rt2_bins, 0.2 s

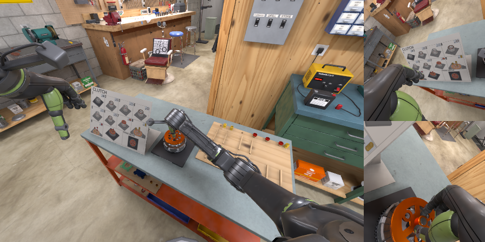R 590 -87 120, 0 -2 -100, 98 -18 0, 6, tips 16 33 124, 16 64 125, 6 45 63, -10 42 56, -22 41 51. L 424 194 426, 0 -1 -100, -100 0 0, 96, tips 15 12 123, 21 -106 124, 4 -106 125, -13 -107 122, -28 -104 102. Base. Camera 105 -17 656, 72 -17 -67, -22 -97 0

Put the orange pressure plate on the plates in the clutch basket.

0 128 128 122 128 128 128 255 128 128 128 128 128 128 128 128 128 128 128 128 128 128 128 128 128 128 128 128 128 0 128 128 128 128 128 128 128 128 128 128 128 128 128 128 128 128 128 128
